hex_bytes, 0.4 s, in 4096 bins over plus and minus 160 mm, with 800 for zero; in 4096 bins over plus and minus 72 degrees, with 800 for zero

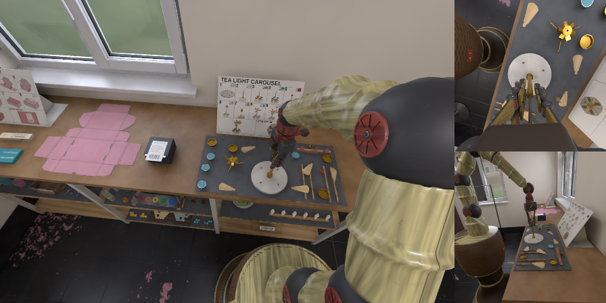R 198 707 441, 0 100 1, -29 -1 96, 20. Base. Camera 861, 0 82 57, 100 0 0

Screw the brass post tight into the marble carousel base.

7F78007FF801801286FFF800800800
